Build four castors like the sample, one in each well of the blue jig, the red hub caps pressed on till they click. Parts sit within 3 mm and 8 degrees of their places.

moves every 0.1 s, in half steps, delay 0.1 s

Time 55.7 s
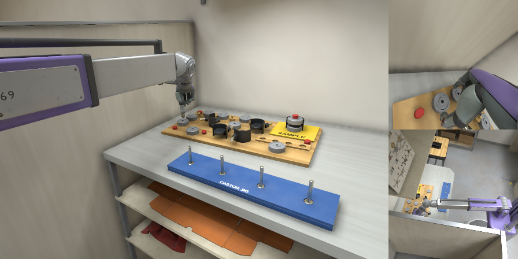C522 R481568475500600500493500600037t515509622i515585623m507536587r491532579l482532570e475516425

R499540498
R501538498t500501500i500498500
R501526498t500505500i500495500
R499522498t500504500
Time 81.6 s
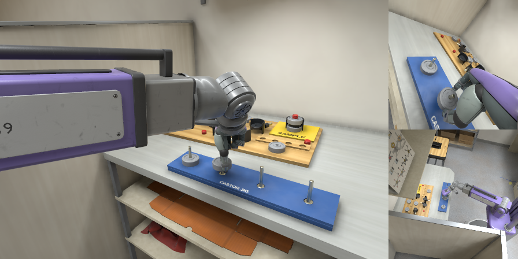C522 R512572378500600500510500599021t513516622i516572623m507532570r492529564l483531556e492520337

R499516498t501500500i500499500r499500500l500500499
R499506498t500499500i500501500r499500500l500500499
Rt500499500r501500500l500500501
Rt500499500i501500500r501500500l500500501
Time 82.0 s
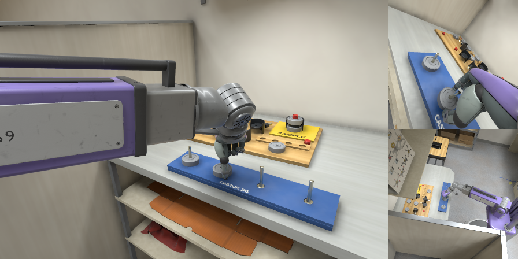C522 R512576378500600500510500599024t513515622i515575623m507532570r492529564l483531556e492522337

Rt500499500i501500500
Rt500495500i500504500m500500501r500500501l500500501
Rt501493500i500511500m500501508r499499505l500500506
Ri499512499m500501511r499501510l500500509
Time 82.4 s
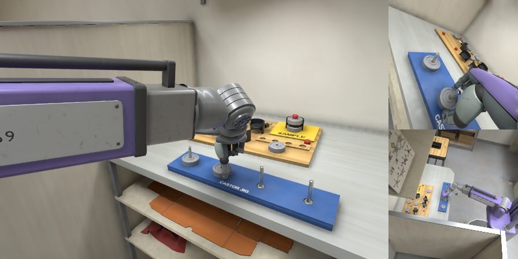C522 R512576378500600500510500599028t513512622i516577623m507532570r493529565l482531557e492522337

Rt501498500i499507500m499503512l500501510
Rt501501500m499503509l500501505
R500488500m499503506r500501503l500502504
R500472500r500501503l500501502
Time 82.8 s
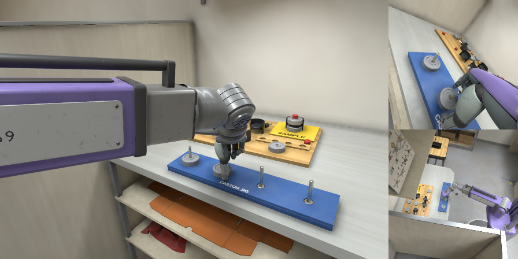C522 R512576378500600500510500599038t514508622i515586623m506535584r492530574l482532566e492521337

R500450500m500501502l500501502
R500430500500502500500l500500502
R502432516500506500500l500500503
R508450539500514500500
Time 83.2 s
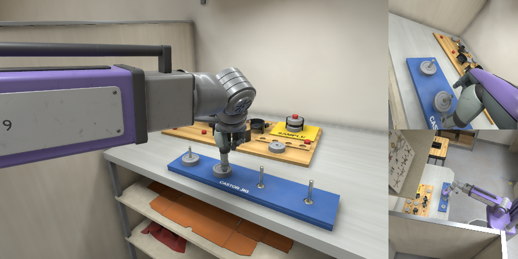C522 R512565378500600500511500599037t515509622i515586623m506536586r492531577l482532569e491512338

R520474573500524500500
R528490604502532499500
R532498626502538499500r499500500
R534500634502542499500
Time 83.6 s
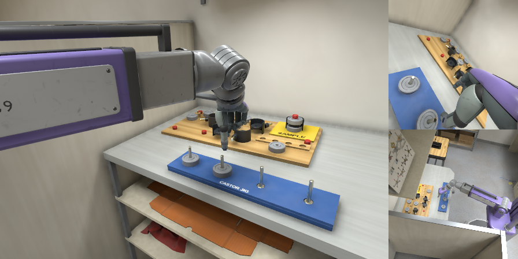C522 R516560395500600500528500596037t515509622i515586623m506536586r492531578l482532570e492509355

R534502636502544499500
R534504636501544498500
R534508636501544498500
R532512636501542498500
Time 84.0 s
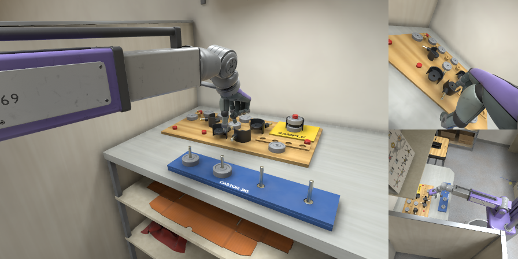C522 R524561422500600500556501583037t515509622i515586623m506536586r491531578l481532570e494510383

R533516630502540499500
R530518620502538499500
R525518603501534498500
R519516580501526498500
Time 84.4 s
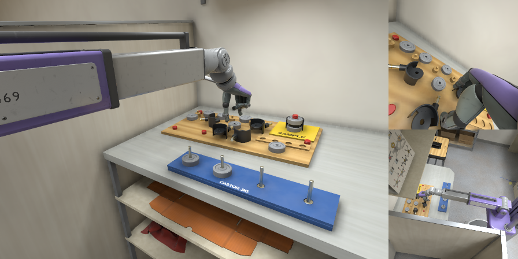C522 R530564448499600500576501565037t515509622i515586623m506536586r491531578l481532570e496513410

R513510548502516499500
R507504525500508500500
R504500507500504500500
hold
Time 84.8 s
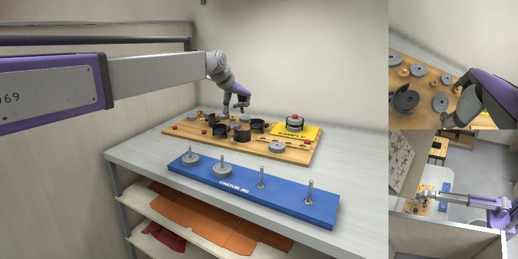C522 R532566458500600500583500556037t515509622i515586623m506536586r491531578l481532570e497514419

hold
R499498498
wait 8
R499502498
R501510496
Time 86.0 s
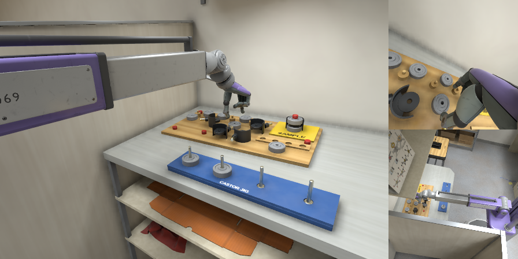C522 R532566458500600500583500556037t515509622i515586623m506536586r491531578l481532570e497515418

R501522496
R500534494
R499540496
R499538496i500497500
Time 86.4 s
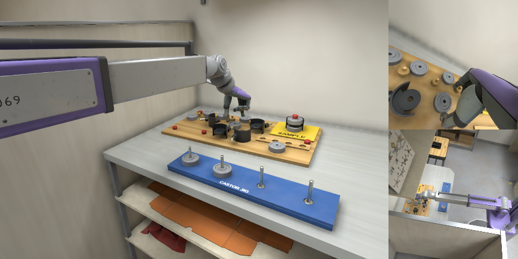C522 R533572457500600500583500556037t515509622i515586623m506536586r491531578l481532570e497520418

R499528498t500504500i500494500
R499516498i500496500
R499504498i500495500
Ri500493500
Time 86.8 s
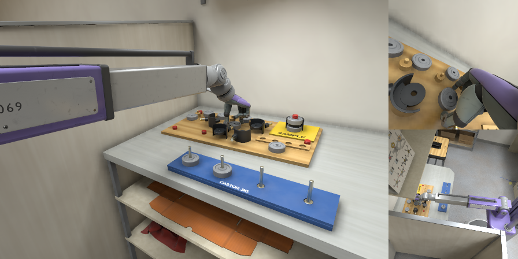C522 R532577457500600500583500556032t515512622i515581623m506536586r491531578l481532570e497524418

Rt500501500
Rt500502500i500494500
R501498498t500504500i499496500
Rt501500500i500501500
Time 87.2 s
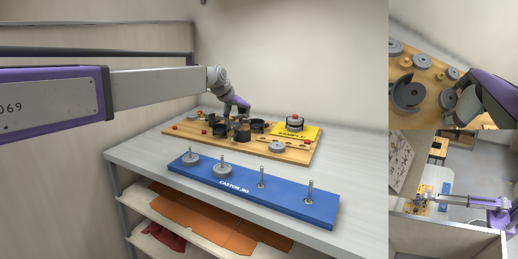C522 R532577457500600500583500556027t515514622i515575623m506536586r491531578l481532570e497524418

Rt501508499i501493500m500499499r500500498l501500499
Rt501516497i502484498m500498496r501499496l502499496
Rt501521495i502478496
Rm500498496r500499496l502499496
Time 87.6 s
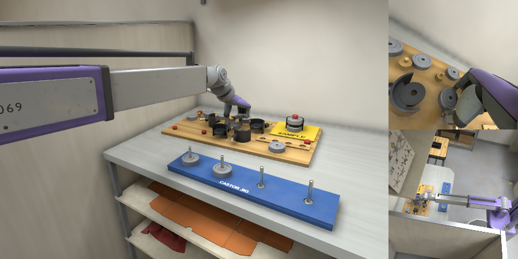C522 R533577457500600500583500556024t515516622i515573623m506535584r492530575l483531567e497524418

Rt502523495i503477496m500498496r500499496l502499496
R499490498t501523495m500498496r500499496
R499476498m500499496r500499496l501499496
R498450494i502478495m500499496r500499496l501499496
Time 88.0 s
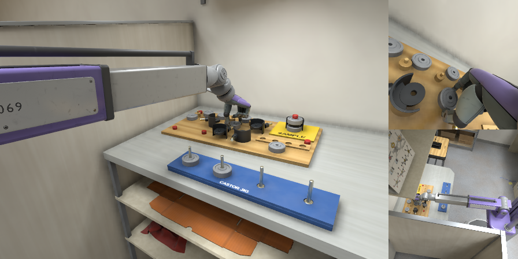C522 R533576457500600500583500556022t515515622i516573623m506533579r492529572l484530563e497523418

R501422487m501499496r500499496
R503412464m501499496r500499496l500500498
R505420432m500499496r500499496
R505446401
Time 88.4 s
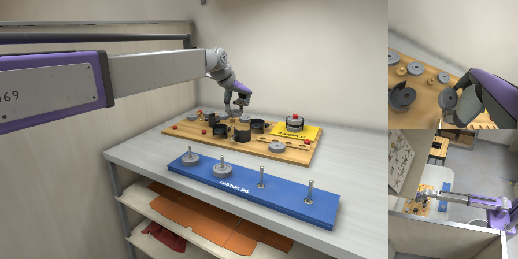C522 R533560451500600500583500556022t514515622i514573623m507532574r492528568l483530559e497509411

R507470378m500500497r500500497l500501499
R508488367
R507496364
R507498364m500501498r500501497l501501499
